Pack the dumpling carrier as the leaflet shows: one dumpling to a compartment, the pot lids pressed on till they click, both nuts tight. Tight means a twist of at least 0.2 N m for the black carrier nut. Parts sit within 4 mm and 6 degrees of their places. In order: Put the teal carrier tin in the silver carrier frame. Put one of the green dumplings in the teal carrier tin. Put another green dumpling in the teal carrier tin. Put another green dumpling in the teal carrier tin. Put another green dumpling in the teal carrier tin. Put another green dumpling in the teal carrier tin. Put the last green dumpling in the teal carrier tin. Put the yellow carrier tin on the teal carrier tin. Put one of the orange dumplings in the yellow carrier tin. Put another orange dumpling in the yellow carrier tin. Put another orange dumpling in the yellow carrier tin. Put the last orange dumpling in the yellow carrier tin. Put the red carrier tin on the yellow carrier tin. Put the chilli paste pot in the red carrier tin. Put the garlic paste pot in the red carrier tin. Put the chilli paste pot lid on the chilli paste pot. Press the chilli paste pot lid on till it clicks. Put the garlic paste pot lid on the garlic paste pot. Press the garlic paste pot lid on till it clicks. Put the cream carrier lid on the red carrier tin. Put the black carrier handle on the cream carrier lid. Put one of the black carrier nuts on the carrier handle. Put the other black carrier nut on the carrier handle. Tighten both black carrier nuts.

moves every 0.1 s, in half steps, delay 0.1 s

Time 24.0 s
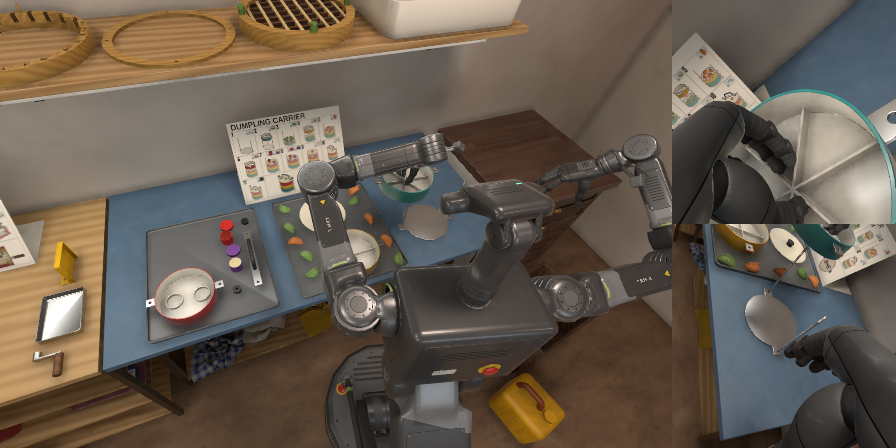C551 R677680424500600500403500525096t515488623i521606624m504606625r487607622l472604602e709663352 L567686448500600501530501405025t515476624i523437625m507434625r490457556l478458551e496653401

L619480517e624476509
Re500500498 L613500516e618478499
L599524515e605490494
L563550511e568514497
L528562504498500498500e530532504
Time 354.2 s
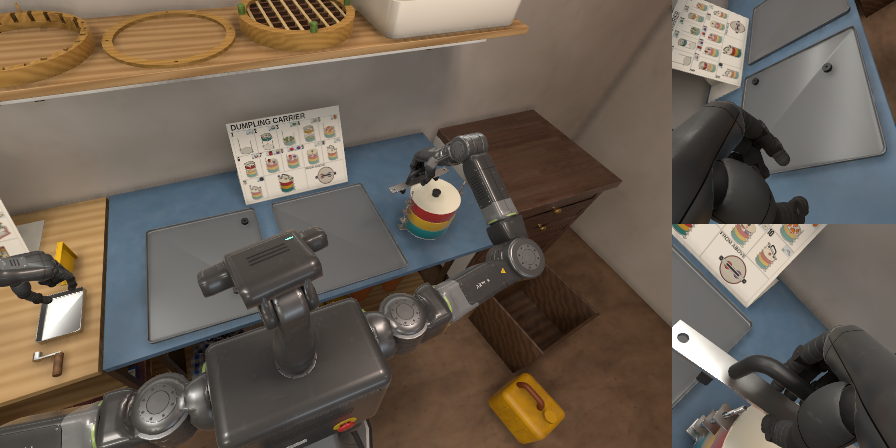C551 R579684445501600502450499587019t516529624i521563625m504562625r487562621l472559610e613665356 L355680336500600500424500434019t515477624i515430625m506456574r490460566l478460559e357664259

R594524529498528498500
R561550518502518498500
R527562508506508498500t499519495r501497499
R504544500
R498518498502500500500
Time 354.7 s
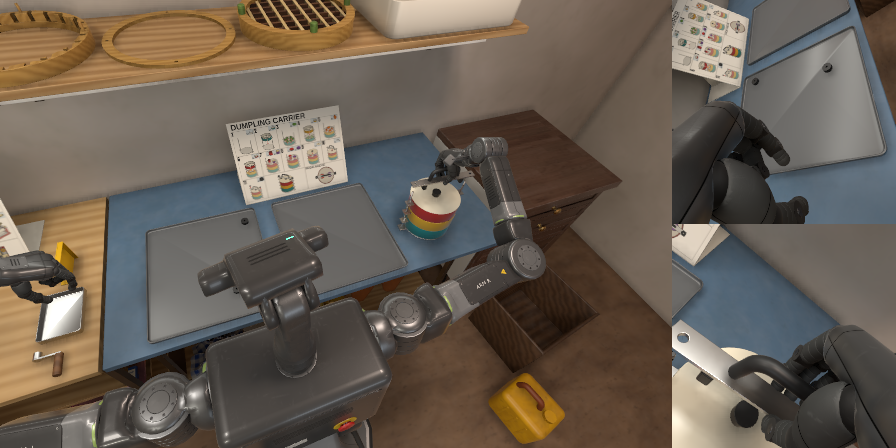C551 R597691451502600502467498594019t515529624i521563625m504562625r487562621l472559610e614665354 L355680336500600500424500434019t515477624i515430625m506456574r490460566l478460559e357664259

hold
hold
hold
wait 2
R496498500
hold
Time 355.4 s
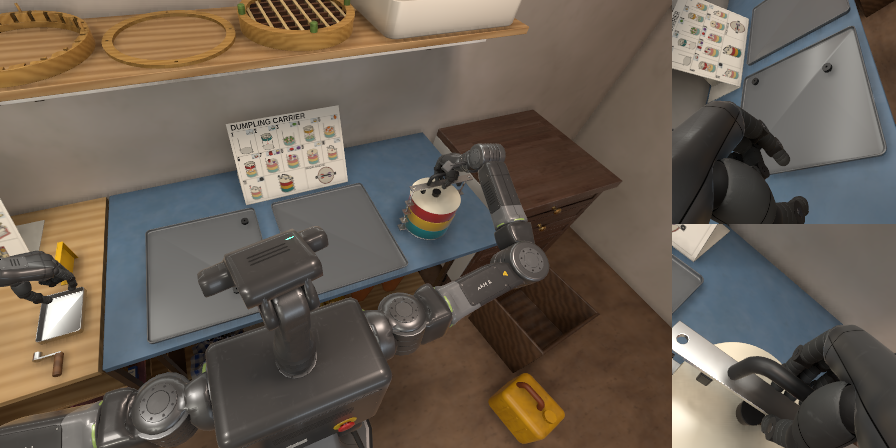C551 R597693451502600503467498594019t515529625i521563625m504562625r488561621l472559610e615665353 L355680336500600500424500434019t515477624i515430625m506456574r490460566l478460559e357664259

hold
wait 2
R498498502498498502500
R498500502496496504500
R498500502494496504500
R500500502496496504500
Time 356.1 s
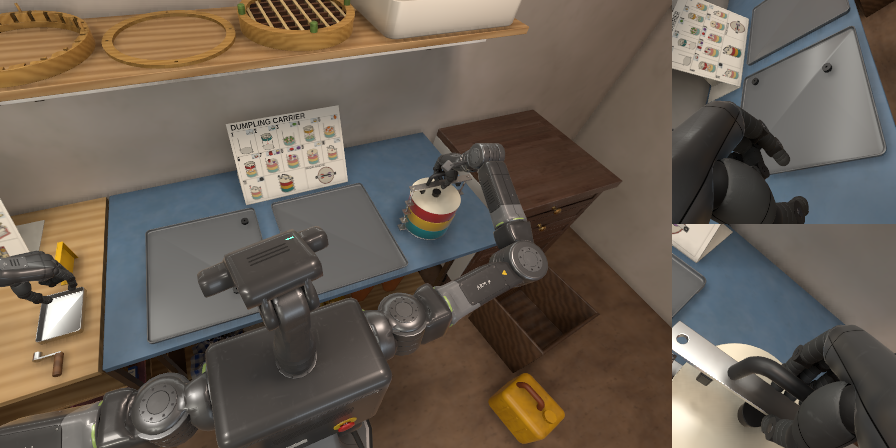C551 R597694451501600502466499594019t515529625i521563625m504562625r488561621l472559610e614665354 L355680336500600500424500434019t515477624i515430625m506456574r490460566l478460559e357664259

R500502502
R500506500504500502500
R498508498
R500508498
R500508500t500519494m500494498
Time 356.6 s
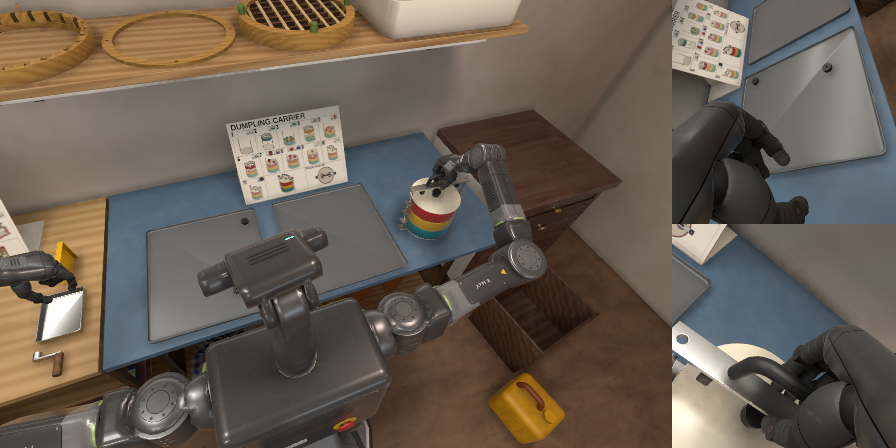C551 R597695451499600502465498594019t515529625i521563625m504562625r488561621l472559610e614666354 L355680336500600500424500434019t515477624i515430625m506456574r490460566l478460559e357664259

R500508500
R498508500
R498506500
R498504500
R500500500
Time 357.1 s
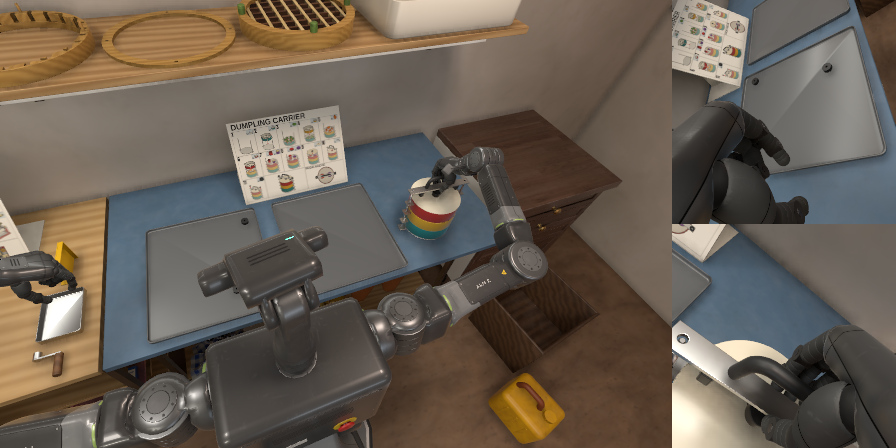C551 R597698451499600502465498594019t515529625i521563625m504562625r488561621l472559610e615666354 L355680336500600500424500434019t515477624i515430625m506456574r490460566l478460559e357664259

hold
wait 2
R498500500
R498504500
R498508500
R500508500
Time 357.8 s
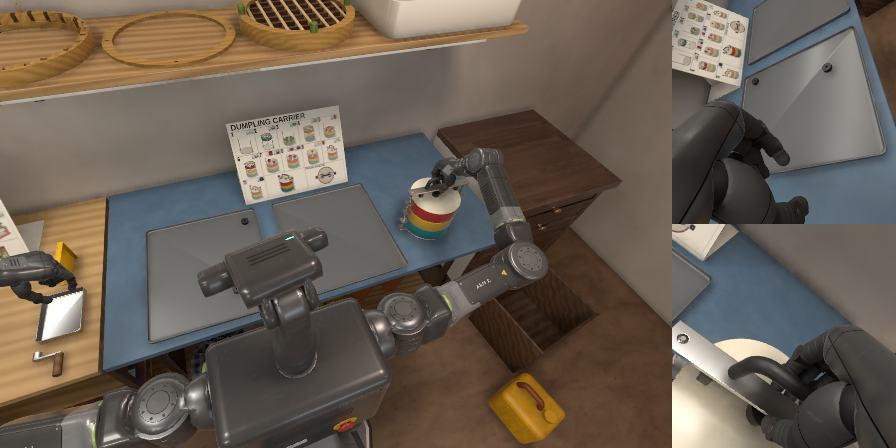C551 R597699451499600502465498594019t515529625i521563625m504562625r488561621l472559610e615666353 L355680336500600500424500434019t515477624i515430625m506456574r490460566l478460559e357664259

R500508500
R500508500
R498508500
R498510500
R498510500
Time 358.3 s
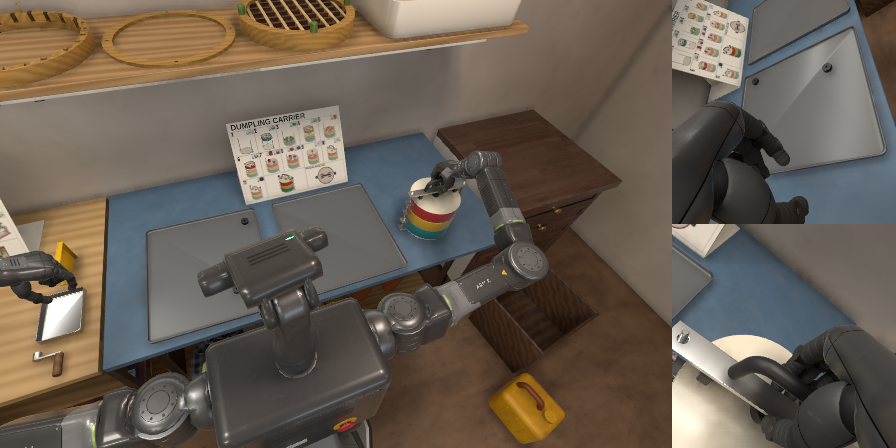C551 R597701451499600502465498594019t515529625i521563625m504562625r488561621l472559610e615666353 L355680336500600500424500434019t515477624i515430625m506456574r490460566l478460559e357664259

R500508500
hold
R500498500
hold
hold
hold
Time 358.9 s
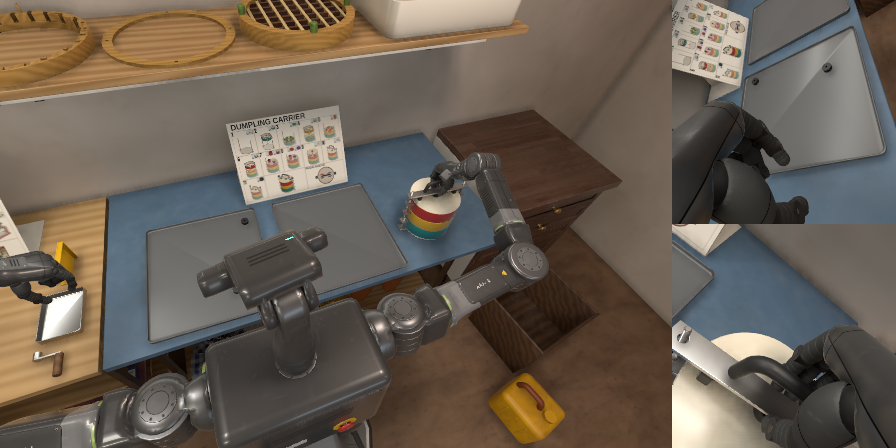C551 R597702451499600502465498594019t515529624i521563625m504562625r488561621l472559610e615666353 L355680336500600500424500434019t515477624i515430625m506456574r490460566l478460559e357664259

hold
hold
Rt500510497i500495499m500497499r500498499
Rt499500500i500499500m500499500r500499500
Rt500499500i500501500m500501500r500501500l500501500
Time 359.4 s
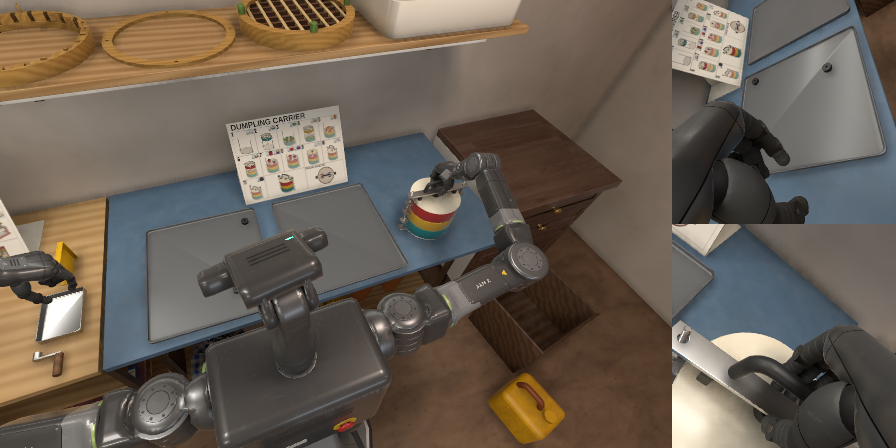C551 R597702451499600502465498594020t515528624i521563625m504562626r488561621l472559610e615666353 L355680336500600500424500434019t515477624i515430625m506456574r490460566l478460559e357664259

Rt500499500i500502500m500502500r500502500l500502500
Rt500499500i500502500m500503500r500503500l500503500
Rt500498500i500503500m500503500r500503500l500504500
Rt500492500i500508500m500509500r500510500l500511500
Rt500494500l501511500
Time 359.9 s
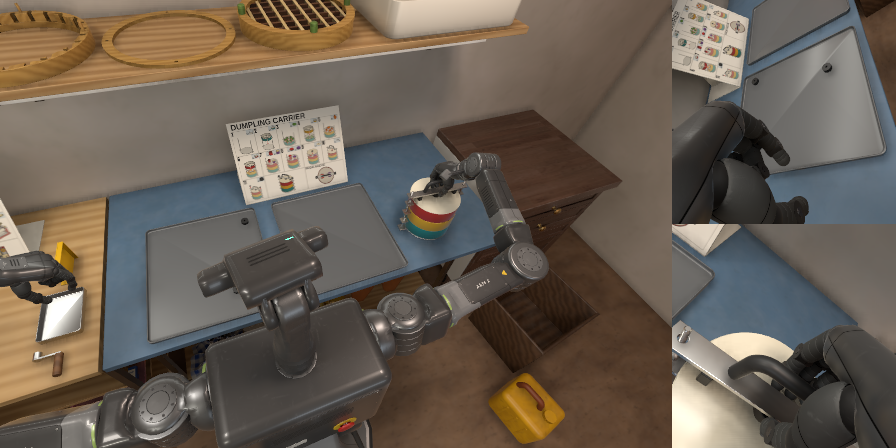C551 R597702451499600502465498594026t515525625i521567625m504566626r488565621l472563610e615666353 L355680336500600500424500434019t515477624i515430625m506456574r490460566l478460559e357664259

Rl501510500
Rl500506500
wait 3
Rt500501500
hold
hold
R500462500
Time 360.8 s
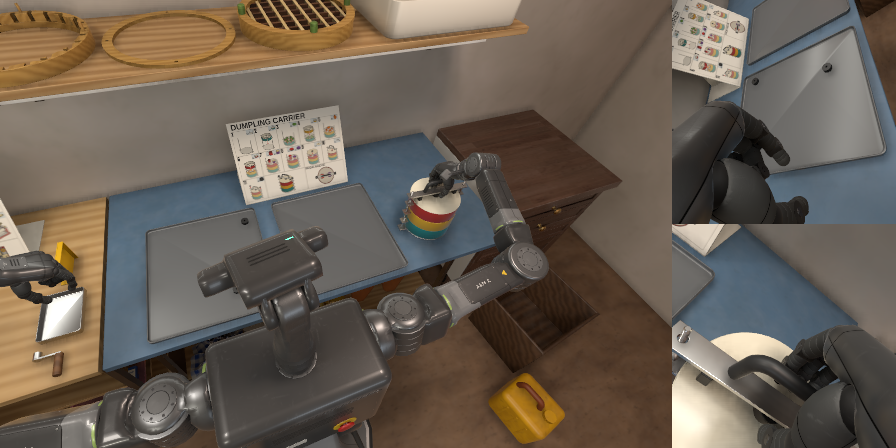C551 R597702451499600502465498594038t515520625i521573626m504573626r488573621l473575610e615666353 L355680336500600500424500434019t515477624i515430625m506456574r490460566l478460559e357664259

R500426500
R498404500
R498414498
R498444500
R500474500
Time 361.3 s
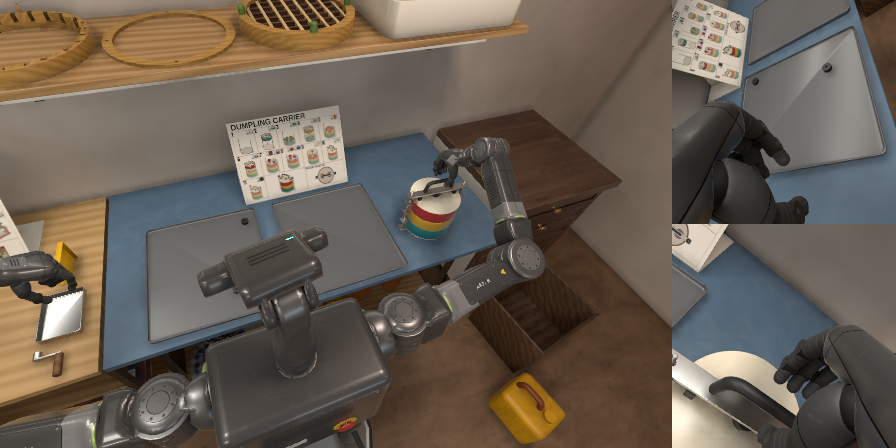C551 R597687451499600502465498594038t515521625i521573625m504573626r488573621l473575610e613665356 L355680336500600500424500434019t515477624i515430625m506456574r490460566l478460559e357664259

R500496500
hold
hold
Rt500499500i500502500
Rt500492501i500510502m500505501r500495498l500499499
Rt500481501i501519502m501516501r500481487l503485496
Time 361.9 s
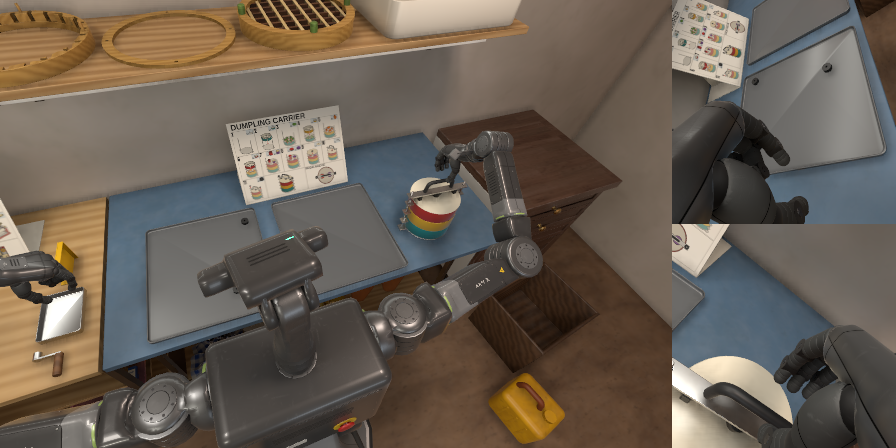C551 R597684451499600502465498594039t515520625i521574626m504574626r488573621l473575610e613665357 L355680336500600500424500434019t515477624i515430625m506456574r490460566l478460559e357664259

Rt500473499i502527499m502526500r501470468l506469482
Rt500476497m502526498r502474455l506466461
Rt500485497i501512497m501517498r501487464l503481457
Rr501497482
Rl500501489
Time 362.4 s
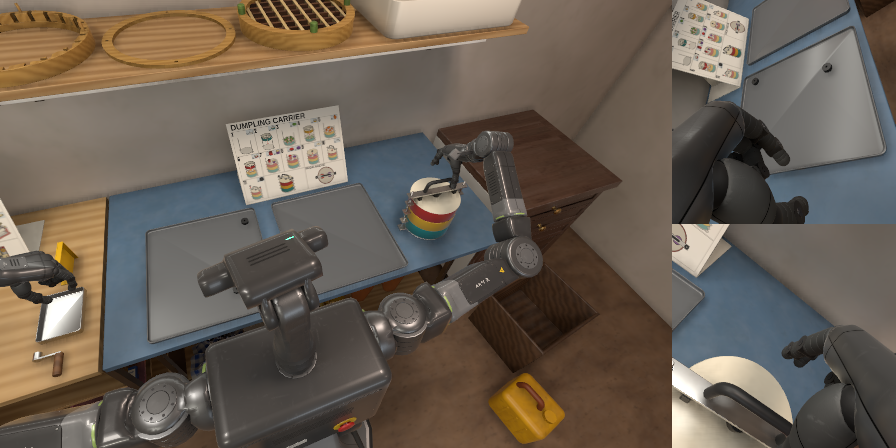C551 R597684451499600502465498594096t515489623i523604625m506605625r489540572l479538566e613665357 L355680336500600500424500434019t515477624i515430625m506456574r490460566l478460559e357664259

Rr501500498l500501497
Rr500500498
Rr500500498
Rr500501497
Rr500500498
R492500499500498500500t500509501i500496500m500496500r500501498
R466508500500496500500t500514501i500491500m500491500r500500499
R432516499500496500500t500516501i501489500m500487500
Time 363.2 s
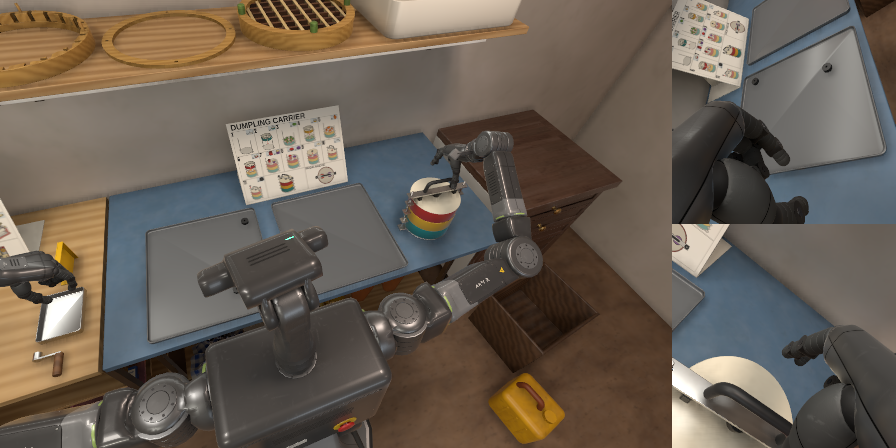C551 R597685451499600502465498594096t515490623i523603625m506605625r490540567l479539560e613665357 L355680336500600500424500434019t515477624i515430625m506456574r490460566l478460559e357664259

R398526497500494500500t500514500i501492499m500487500
R376530495500492500500t500514500i500491499m500488500
R364534496498490500500t500514500i500488500m500488500
R360534496498490500500t500506500i500488500m500488500
R360536496500490500500t500504500i500489500m500489500
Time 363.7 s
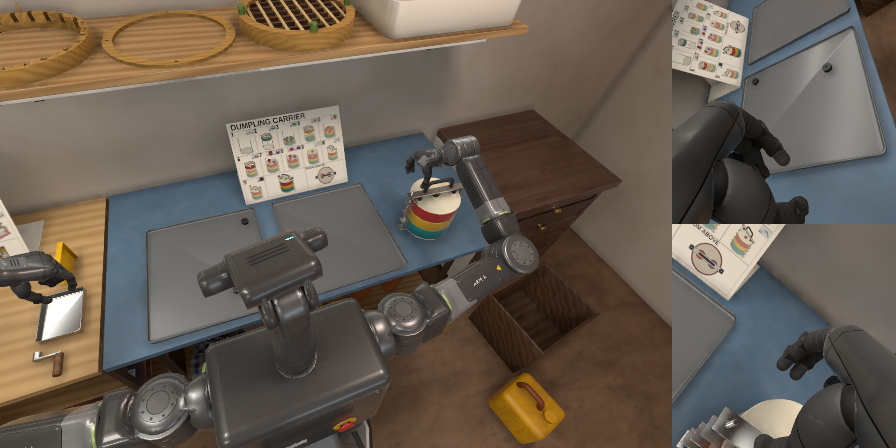C551 R573691450499600501459498591056t515514624i524585625m506585625r490540566l479539560e611667360 L355680336500600500425500434019t515477624i515430625m506456574r490460566l478460559e357664259

R362536496500490500500t500502500i500495500m500495500e469508544
R362536494500490500500i500496500m500497500
R362534494500490500500t500501500i500499500
R362536494500492500500t500507499i500495499m500495499r500500498l500500498
R364534496500492500500t500502500i500499500m500499500r500501500l500500499
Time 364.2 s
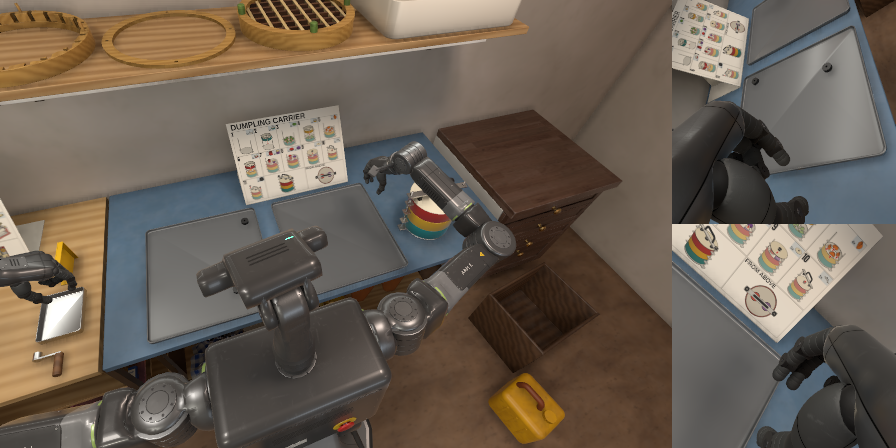C551 R538700449499600501452499588042t515518624i524575625m506575625r490540566l479539560e602670371 L355680336500600500424500434019t515477624i515430625m506456574r490460566l478460559e357664259

R364534496500490500500t500508499i500496500m500496499r500500499l500500499
R364534494500490500500t500497501i500502501m500502501r500500501l500500501e424516559
R362536494500490500500e418512556
R364534494500492500500
R366534494500492502500
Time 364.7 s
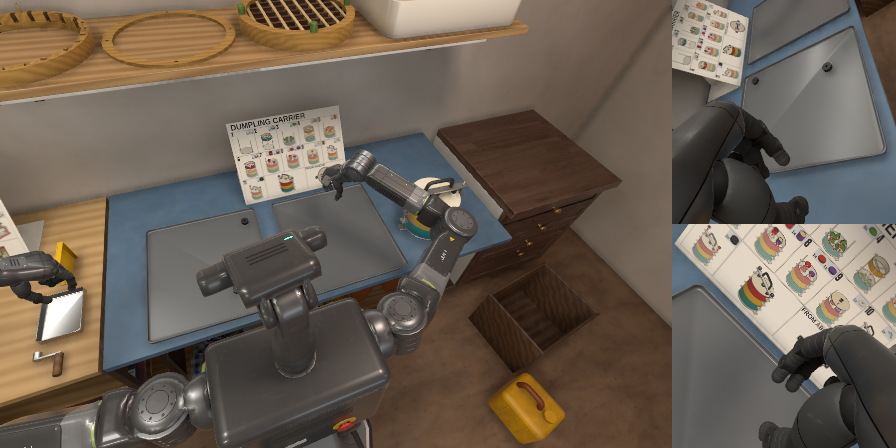C551 R504709448500600500445500584038t515521624i524574626m506574625r490540566l478539559e584674386 L355680336500600500425500434019t515477624i515430625m506456574r490460566l478460559e357664259

R362534494500490502500
R364534494500490500500
R364534494502490500500
R364534494502492500500e382512521
R366534494502492500500e381508511
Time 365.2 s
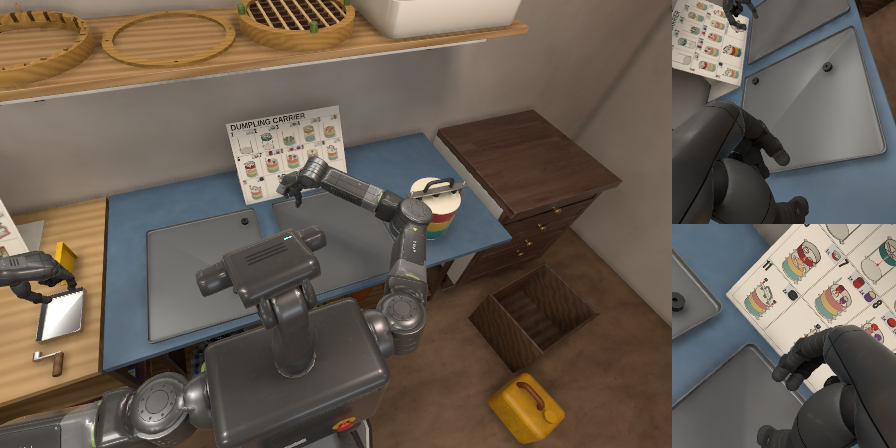C551 R471718446500600500439500579040t515519625i524574626m506574626r490540566l478539560e558679396 L354680336500600500424500434019t515477624i515430625m506456574r490460566l478460559e357664259

R368532494500490500500
R376530495500490502500
R398526495502494502500
R424518496502496502500
R462508499502498500500
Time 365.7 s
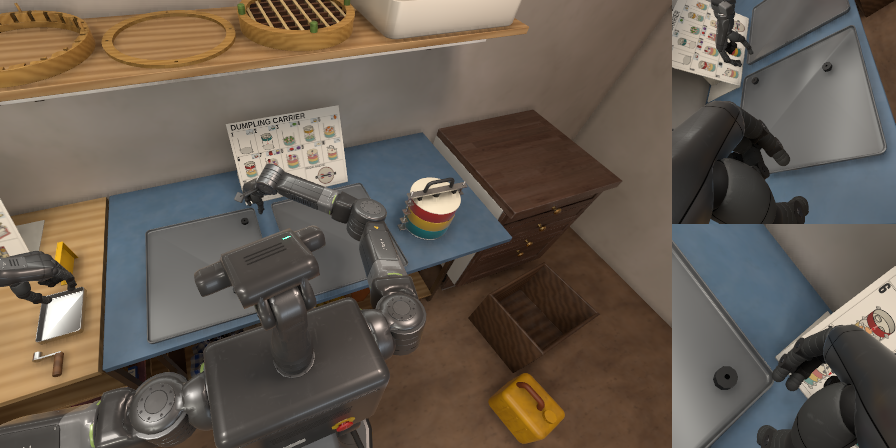C551 R439726445500600499433501574040t515519625i524574626m506574626r490540566l478539560e529681396 L354680336500600500424500434019t515477624i515430625m506456574r490460566l478460559e357664259

hold
hold
hold
hold
hold
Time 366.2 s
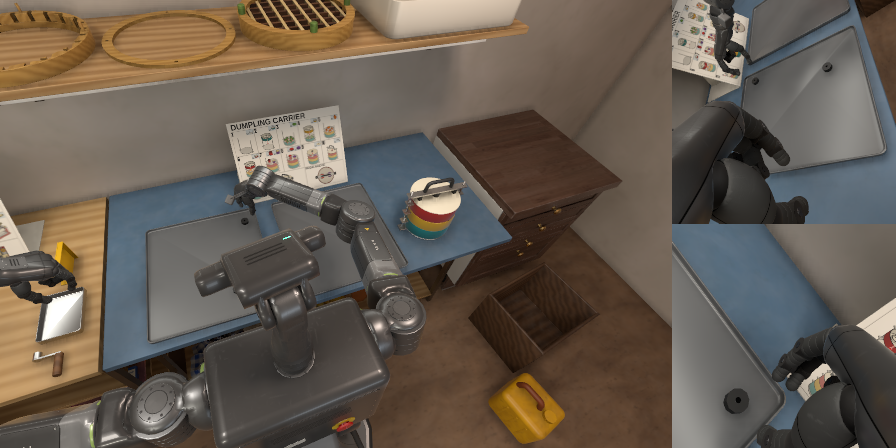C551 R434727445500600500432500574040t515519625i524574626m506574626r490540566l478539560e523682395 L355680336500600500424500434019t515477624i515430625m506456574r490460566l478460559e357664259

hold
R504498498
hold
hold
R504496498
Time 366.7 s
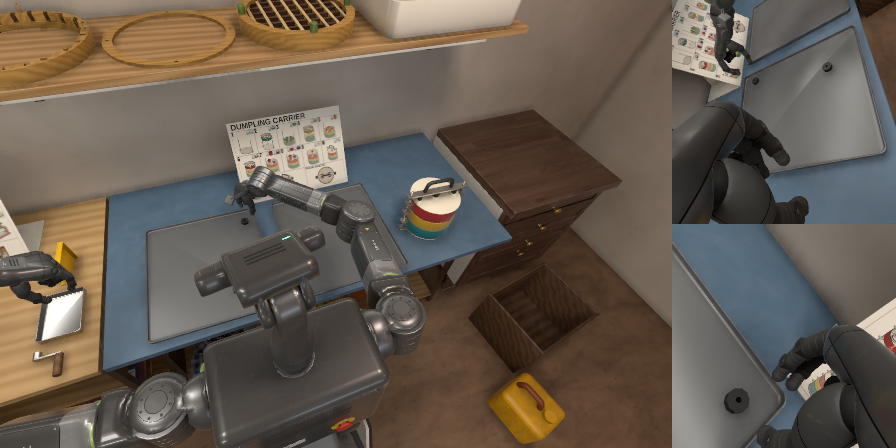C551 R434727445500600500432500574040t515519625i524574626m506574626r490540566l478539560e523682395 L354680336500600500425500434019t515477624i515430625m506456574r490460566l478460559e357664259

hold
hold
R494510498500512500500
R482530493500530500500
R475552488500538500500
R477562488500536500500
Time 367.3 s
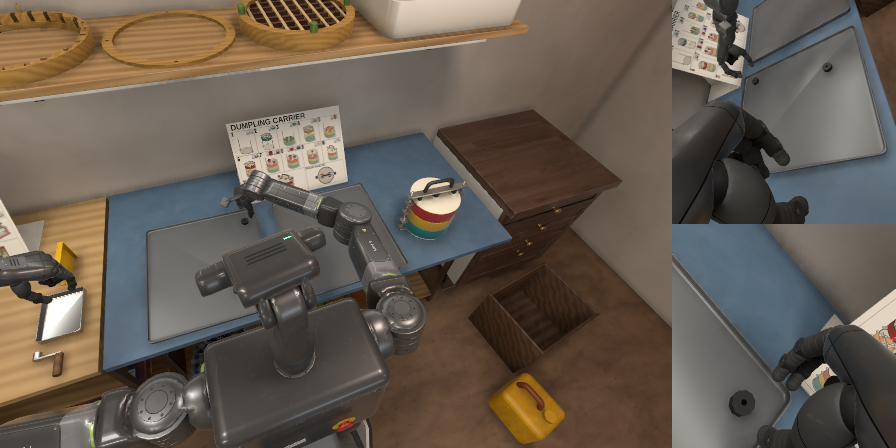C551 R432731444500600500442500581040t515519625i524574626m506574626r490540566l478539560e521683395 L355680336500600500424500434019t515477624i515430625m506456574r490460566l478460559e357664259

R486558493502524500500e469520484
R496546496
R502526500
hold
R502500498
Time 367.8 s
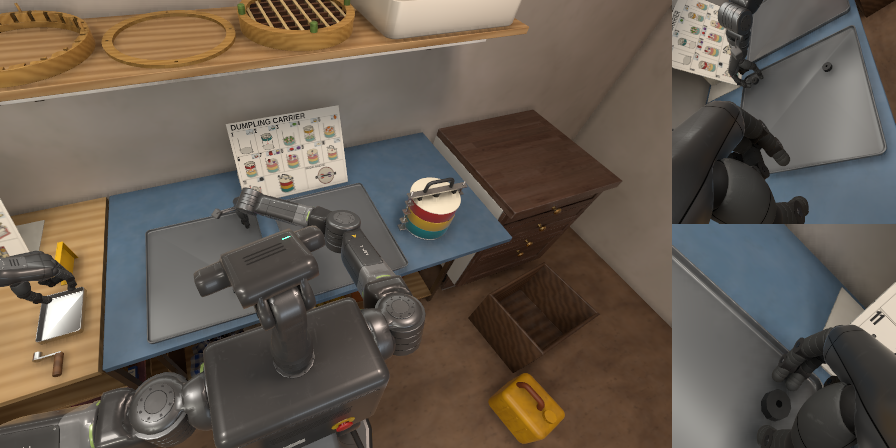C551 R429743443500600500454500589040t515519625i524574626m506574626r490540566l478539560e515688391 L354680336500600500424500434019t515477624i515430625m506456574r490460566l478460559e357664259

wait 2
Rt500505500i500495500m500496500
Rt500506500i500494500m500494500
Rt500506500i500493500
Rt500505500i500493500m500494500
Rt500505500i500494500m500494500
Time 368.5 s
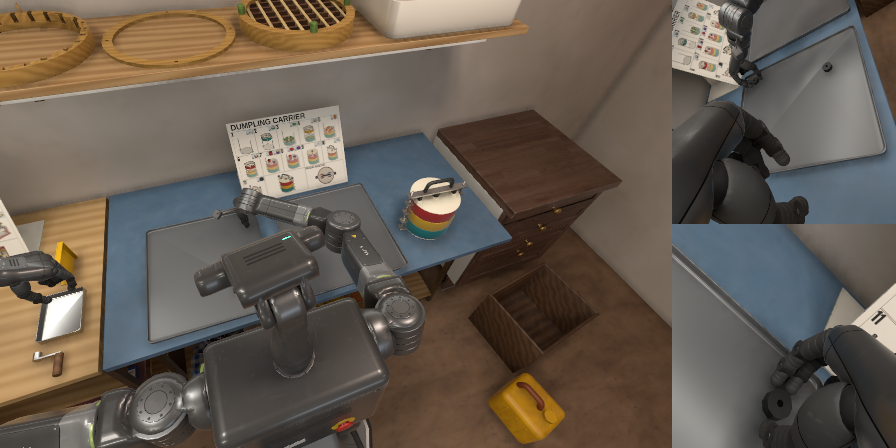C551 R429743443500600500453500588029t515524625i524568626m506569626r490540566l478539560e515688391 L354680336500600500424500434019t515477624i515430625m506456574r490460566l478460559e357664259

Rt500505500i500493500m500494500
Rt500503500m500494500
Rt500500499i500499499m500494499
Rt500506499i499496499m500498499
Rt501511497i499494498m500498498r500500498l501500498
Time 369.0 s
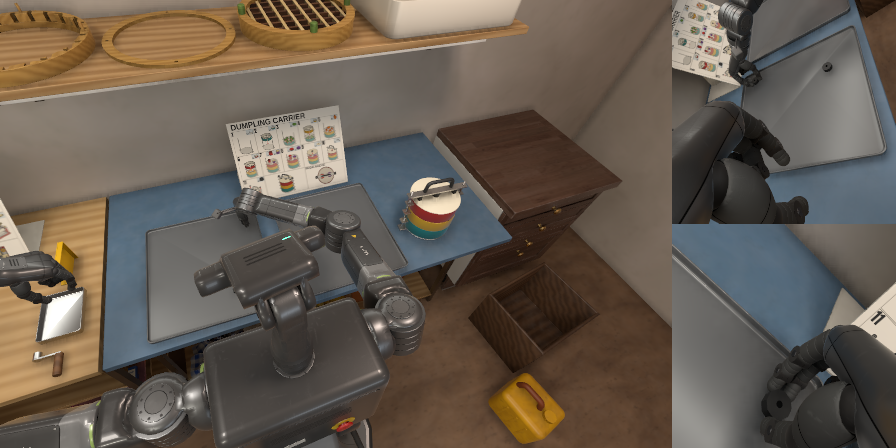C551 R429743443500600500453500588021t515526625i524562626m506562626r490540566l478539560e515688391 L354680336500600500424500434019t515477624i515430625m506456574r490460566l478460559e357664259

Rm500499499r500500497
Rm500498499r500500497l501500497
Rm500497499r500500497
Rr500500497l500500498
Rr500500497l500500498
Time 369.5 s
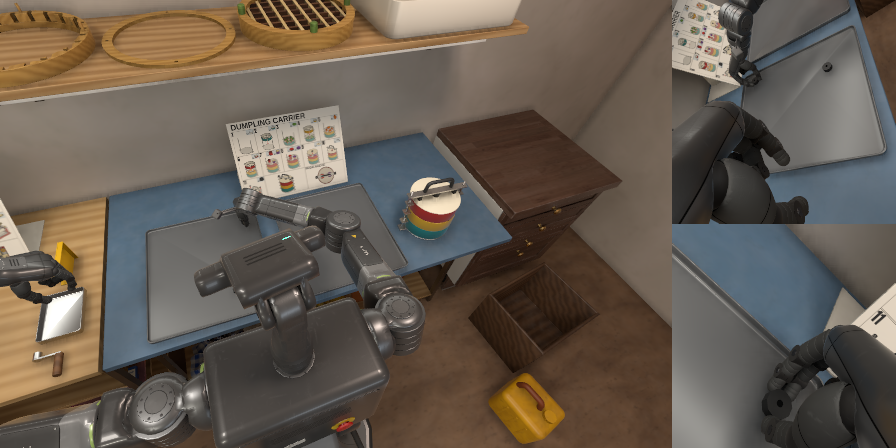C551 R429743443500600500453500588019t515528624i524562626m506562625r490540562l479539556e515688391 L354680336500600500424500434019t515477624i515430625m506456574r490460566l478460559e357664259

Rr500500497l500500498
R502482498t501510498l500501498
R502460498i499494498r500501498l500501498
R516428499500504500500l500501498
R536402499500508500500i499493498m500496498r500501498l500501498
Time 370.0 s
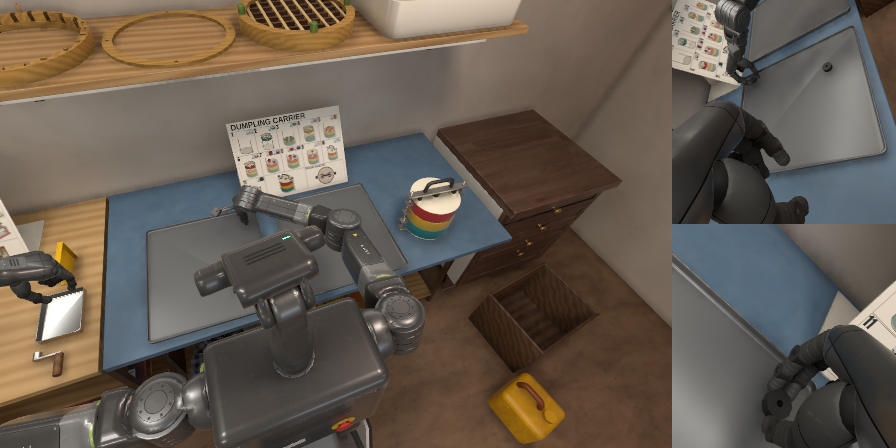C551 R429738443500600500454500589019t515528625i524562626m506562625r490540558l479541553e515687392 L354680336500600500424500434019t515477624i515430625m506456574r490460566l478460559e357664259

R571402495500516500500e566458527
R607424494498524500500t501512497r499501499l500501499e596468525
R635448492498532500500r499501499e613480520
R645460493498536500500t502512497e616488510
R645466491498536500500r500502499e612490502
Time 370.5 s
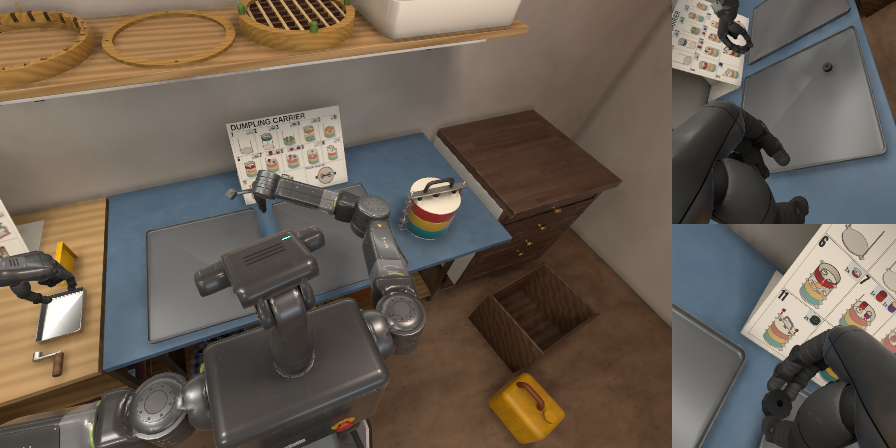C551 R452720442500600501471499596019t515528625i524562626m506562625r490542556l478542551e533679398 L355680336500600500425500434019t515477624i515430625m506456574r490460566l478460559e357664259

R645466493498536500500e611488494
R645466491498534500500e607486488
R645464491498534500500e604484482
R647466491498536498500e602484475
R647466493500536498500
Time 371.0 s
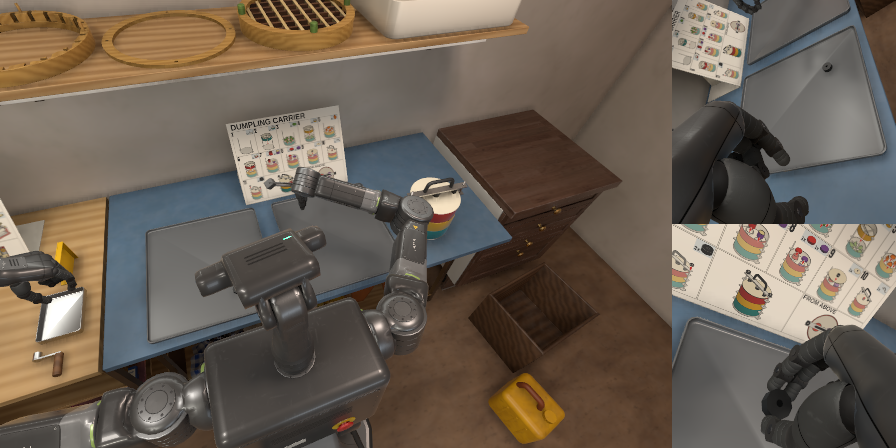C551 R486712440499600500499500600019t515528625i524562626m506562625r490543556l478542551e561676396 L354680336500600500424500434019t515477624i515430625m506456574r490460566l478460559e357664259

R647466493500536498500
R647466491498534500500
R645466493498534500500
R647466493498536500500e586478446
R645466493498536498500e582476442
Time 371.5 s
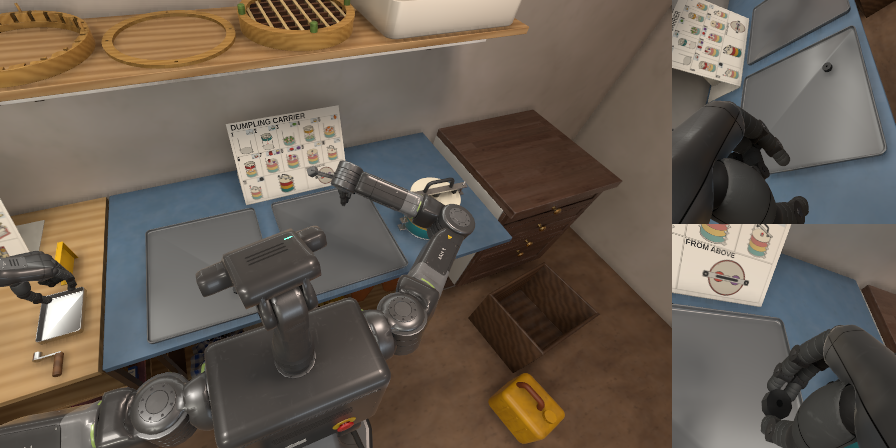C551 R521704438500600500529500596019t515528625i524562626m506562625r490543556l478542551e585673386 L355680336500600500424500434019t515477624i515430625m506456574r490460566l478460559e357664259

R645466491498534500500
R643466492500534500500
R643466492500534500500
R643466492500534498500
R643466492498534498500
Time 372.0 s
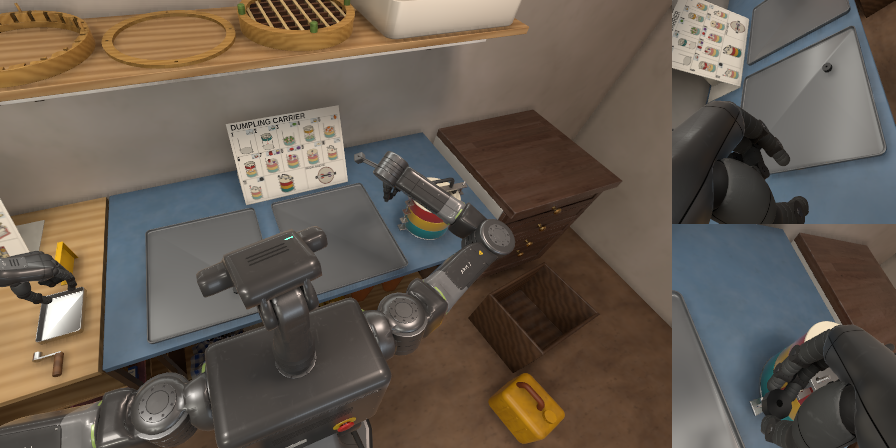C551 R557696437499600500556500583019t515528625i524562626m506562625r490543556l478542551e603668371 L355680336500600500425500434019t515477624i515430625m506456574r490460566l478460559e357664259

R641466492500534498500
R639468492500534500500
R625472493500532500500
R601476495500526500500
R562484497500516498500
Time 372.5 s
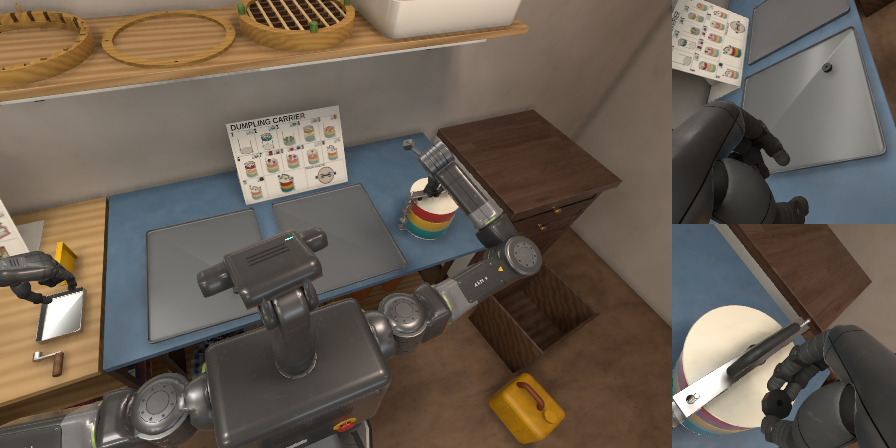C551 R590688435499600500576501565019t515528625i524562626m506562625r490543556l478542551e613666357 L355680336500600500424500434019t515477624i515430625m506456574r490460566l478460559e357664259

hold
R504498500
hold
hold
hold
hold
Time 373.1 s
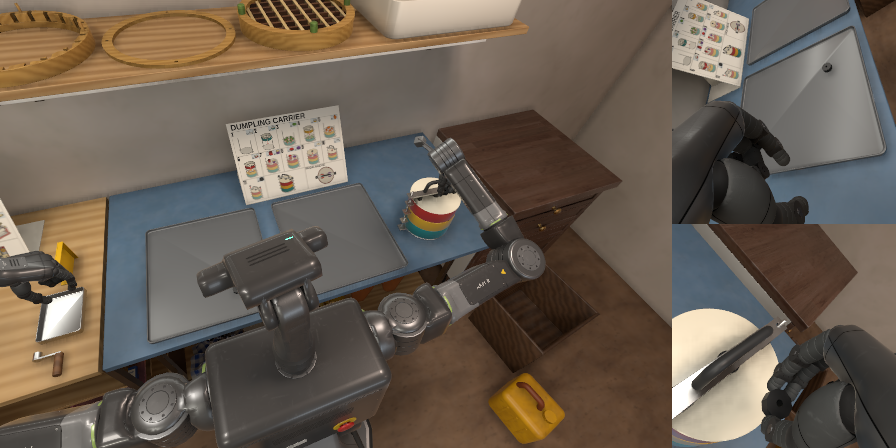C551 R595687434500600500579500561019t515528625i524562626m506562625r490543556l478542551e614665355 L355680336500600500424500434019t515477624i515430625m506456574r490460566l478460559e357664259

R498500502
hold
hold
hold
R515496515500478500500
R534492531500456500500
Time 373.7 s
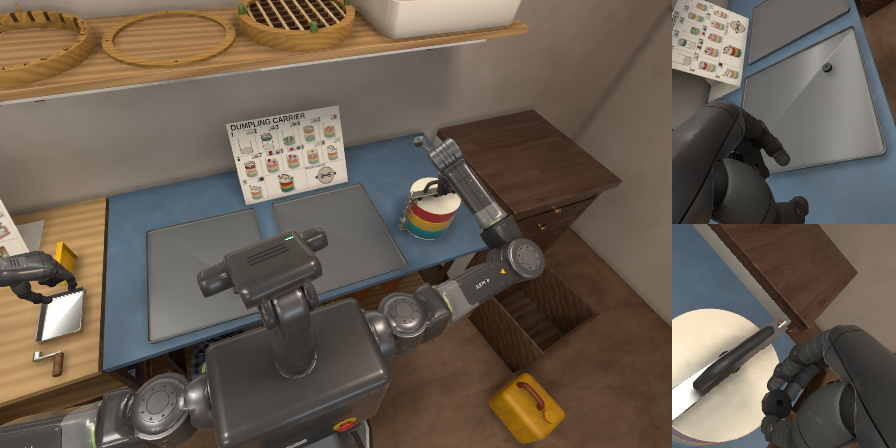C551 R595687435500600500579500562019t515528625i524562626m506562625r490543556l478542551e614665356 L355680336500600500424500434019t515477624i515430625m506456574r490460566l478460559e357664259

R553486546500432500500
R562484555500418502500
R568480561502408502500
R568480561504410500500
R560482555504420500500
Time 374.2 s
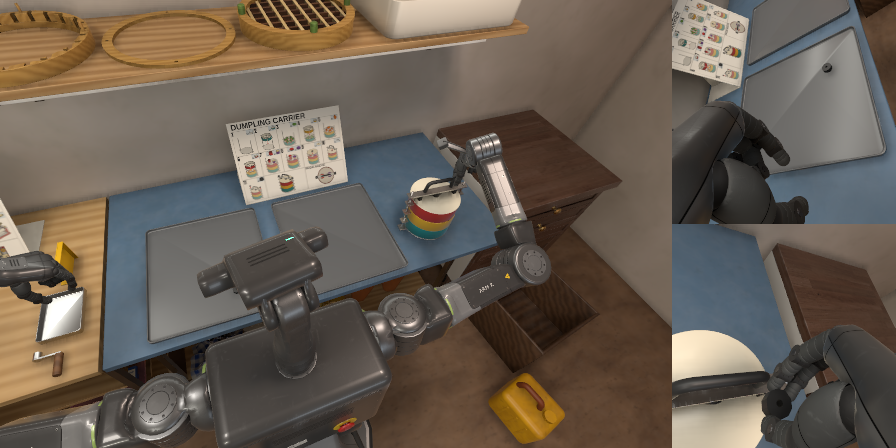C551 R608684447500600498528502596019t515528625i524562626m506562625r490543556l478542551e615665352 L355679336500600500424500434019t515477624i515430625m506456574r490460566l478460559e357664259

R551486548504430500500e472494554
R545490543502438500500t503512497i498492498m500497499e459486565
R536510535502450498500
R524534524502464498500
R513534511502480498500
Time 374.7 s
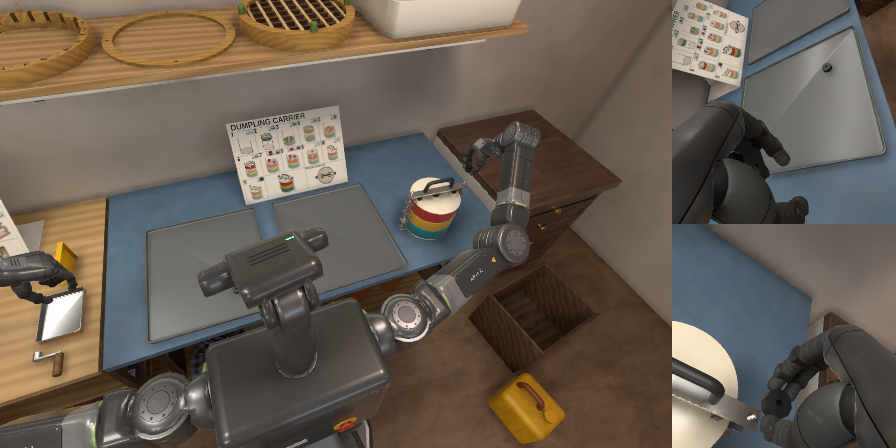C551 R619684457500600499476501597019t516528625i524562626m506562625r490543556l478542551e607663366 L355680336500600500425500434019t515477624i515430625m506456574r490460566l478460559e357664259

hold
R502500500
hold
hold
Rt500512497
R500502500
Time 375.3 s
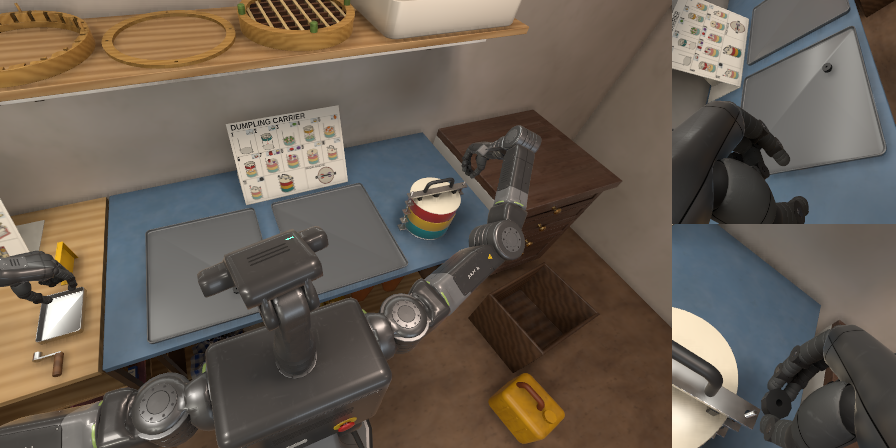C551 R621687458500600500470500595019t516528625i524563626m506562625r490543556l478542551e605663368 L355680336500600500424500434019t515477624i515430625m506456574r490460566l478460559e357664259

R500504500
R500508500
R498508500
R498510500
R498510500
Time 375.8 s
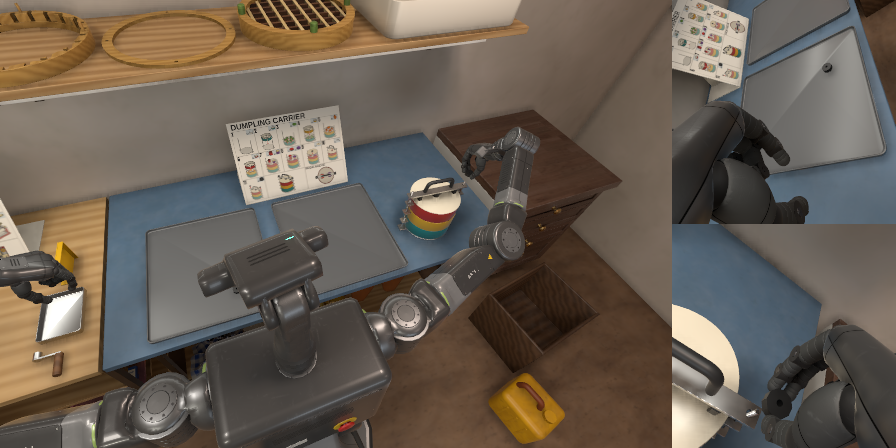C551 R621689459500600500470500595019t515528624i524562626m506562625r490543556l478542551e606664368 L355680336500600500424500434019t515477624i515430625m506456574r490460566l478460559e357664259

R500512498
R500510498
R500510500
R498510500
R498510500
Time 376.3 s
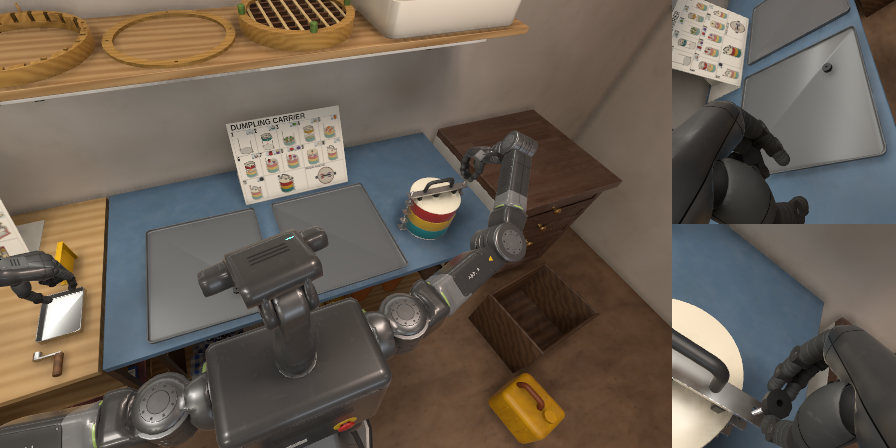C551 R621692459500600500470500595019t515528624i524562626m506562625r490543556l478542551e606665367 L355680336500600500424500434019t515477624i515430625m506456574r490460566l478460559e357664259

R500510500
R500510500
R500510500
R498510500
R498512498
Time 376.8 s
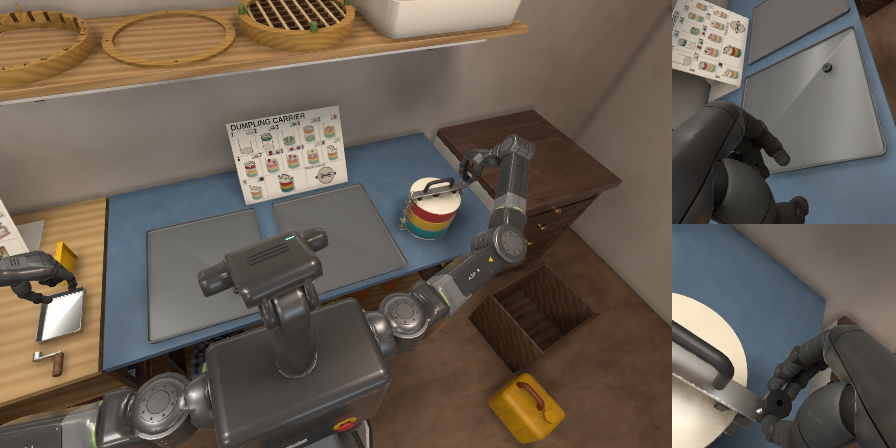C551 R621695459500600500470500595019t515528624i524562626m506562625r490543556l478542551e607666366 L355680336500600500424500434019t515477624i515430625m506456574r490460566l478460559e357664259

R500498500
R500496500
hold
hold
hold
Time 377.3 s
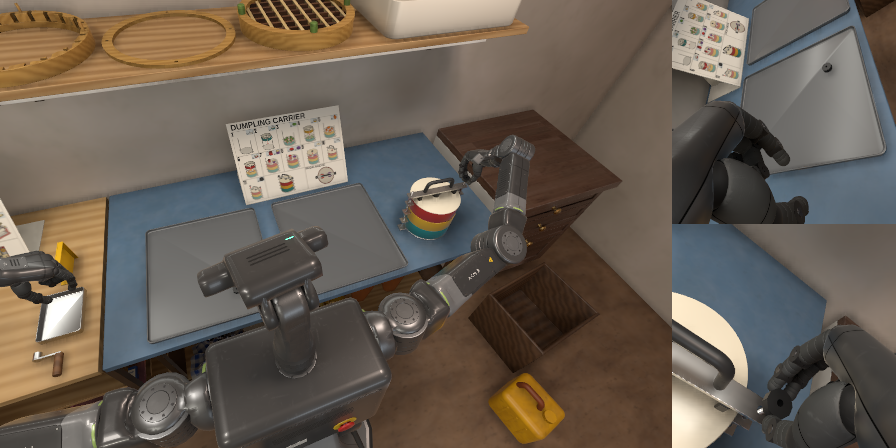C551 R621695459500600500470500595019t515528624i524562626m506562625r490543556l478542551e607666366 L355680336500600500424500434019t515477624i515430625m506456574r490460566l478460559e357664259

hold
R498496498t503511497i499491497
R496494498
hold
hold
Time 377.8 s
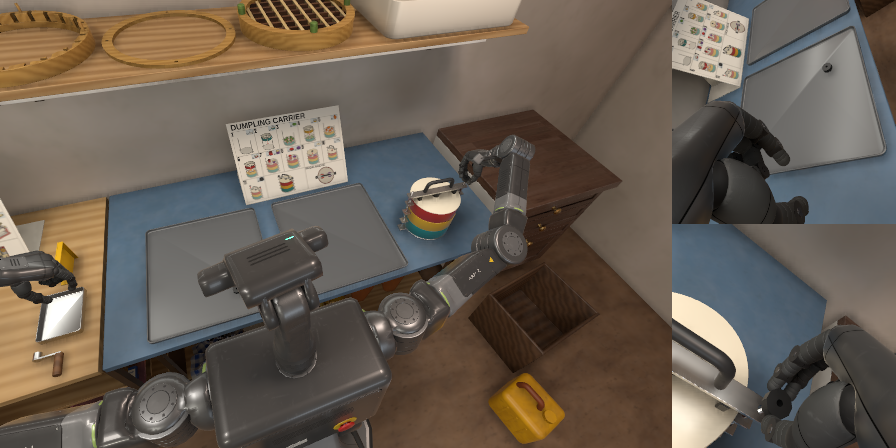C551 R621695458500600500470500595019t515528624i524562626m506562625r490543556l478542551e607666366 L355680336500600500424500434019t515477624i515430625m506456574r490460566l478460559e357664259

hold
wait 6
R498500498
R498504498
R500508498
R500510500
